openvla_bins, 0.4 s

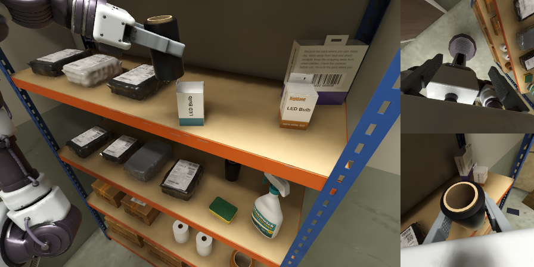R -47 -168 399, 86 11 50, 37 55 -75, 57. L -622 -8 547, 2 79 61, 96 -20 22, 104. Camera 1686, -2 -79 -62

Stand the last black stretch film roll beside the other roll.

131 188 109 129 139 150 116 128 128 128 128 128 128 255
